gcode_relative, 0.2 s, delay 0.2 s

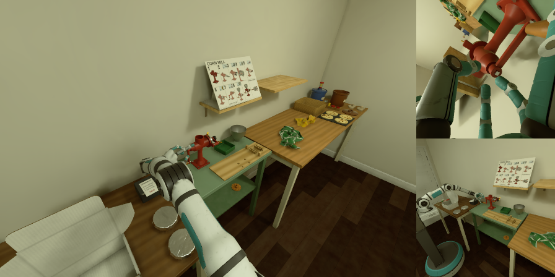R 823 -200 165, 25 -94 -23, 93 17 32, 34, tips 0 -25 146, 113 -37 129, 15 20 147, -15 20 146, -113 -37 129. Base. Head -32 32. Camera 19 139 820, 71 -45 -53, -54 -84 0

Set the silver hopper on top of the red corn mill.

G91 G1 X-6.5 Y-7.7 Z3.6 A5.9 B-4.6 C-3.3 S34.7
